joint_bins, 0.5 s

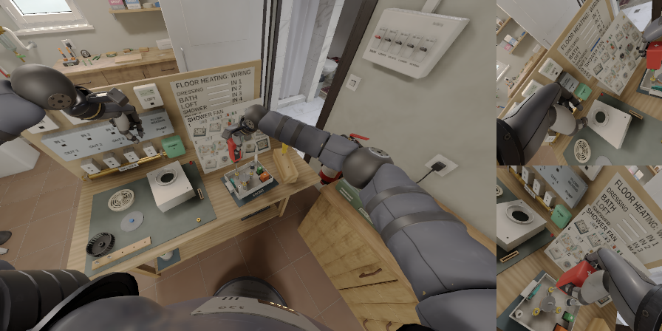R joints 76 2 -82 64 64 -54 16, 615 136 236, 0 1 -100, 67 75 1, 35, tips 24 23 124, 20 74 126, 3 72 125, -12 61 121, -28 67 109. L joints 99 88 -85 121 73 -74 43, 468 399 388, 0 0 -100, -99 -13 0, 6, tips 15 -32 124, 16 -62 126, 7 -44 74, -10 -40 66, -22 -39 59. Torso joints 810. Base. Head 8 50. Camera 125 10 718, 64 9 -77, 14 -99 0

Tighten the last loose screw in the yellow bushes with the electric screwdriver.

132 130 130 133 129 123 130 54 127 127 129 128 127 127 128 128 128 128 128 128 128 128 128 129 129 128 130 128 127 129 17 128 128 128 128 128 128 128 128 128 128 128 128 128 128 128 128 128 128 128 128 128
